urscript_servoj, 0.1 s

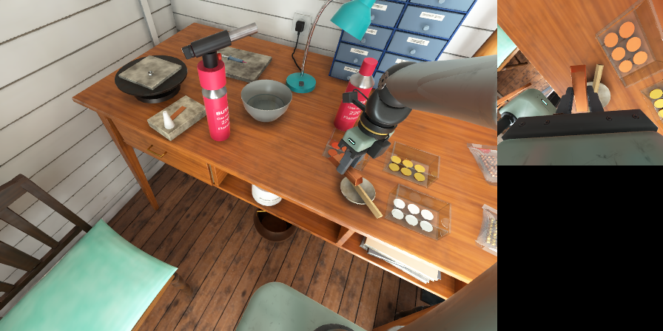R joints 4 10 23 112 3 63 -43, 422 138 82, -12 8 -99, 85 -50 -14, 26. Torso joints 432. Camera -2 186 545, 53 29 -80, 48 -88 0
servoj([0.0725, 0.1785, 0.3969, 1.9627, 0.0529, 1.1028, -0.7444])
rq_move(194)
set_torso([0.432])

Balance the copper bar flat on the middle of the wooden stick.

servoj([0.1398, 0.1675, 0.3424, 1.9935, 0.1018, 1.1097, -0.7316])
rq_move(217)
